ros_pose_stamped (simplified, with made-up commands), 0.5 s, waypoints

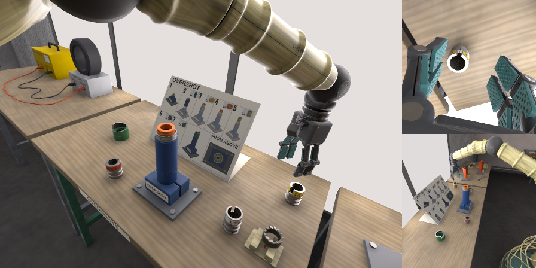R 717 -893 161, -1 1 -100, 87 49 -1, 65. Camera 209 -712 520, 83 16 -53, 23 -97 7
pose: {position: {x: 0.7170, y: -0.8935, z: 0.1607}, orientation: {x: -0.505, y: -0.863, z: -0.001, w: 0.007}}
gripper: {position: 0.0652}

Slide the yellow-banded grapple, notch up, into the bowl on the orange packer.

pose: {position: {x: 0.7256, y: -0.9388, z: 0.1047}, orientation: {x: -0.507, y: -0.862, z: -0.002, w: 0.001}}
